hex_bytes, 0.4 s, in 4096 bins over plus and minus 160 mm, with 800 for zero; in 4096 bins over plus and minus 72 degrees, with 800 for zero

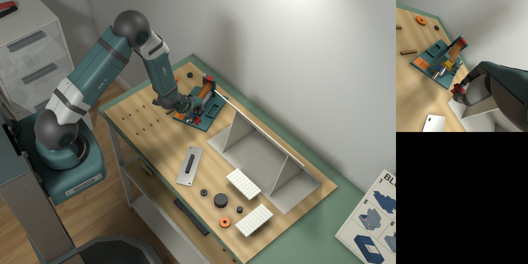R -39 1352 1129, 13 99 -9, 61 0 79, 7, tips 15 31 124, 15 61 126, 7 45 63. Base. Camera 1467, -2 78 62, 100 2 0

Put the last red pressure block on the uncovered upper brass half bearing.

8FA91A5057F17FB796FFF800800800800800800800800800800800800
